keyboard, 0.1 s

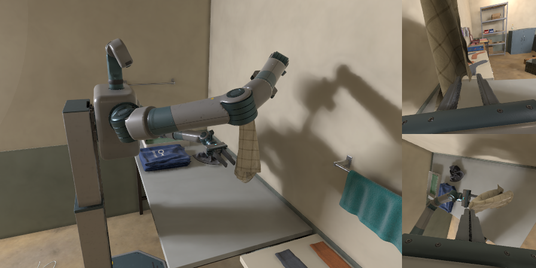R 235 317 1201, -27 83 49, 40 56 -72, 2. L 166 652 1264, 48 21 -85, -87 0 -50, 41. Base. Camera 900, 1 36 93, 100 -2 0

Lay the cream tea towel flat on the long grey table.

R> z4 L> d6 f2 s9
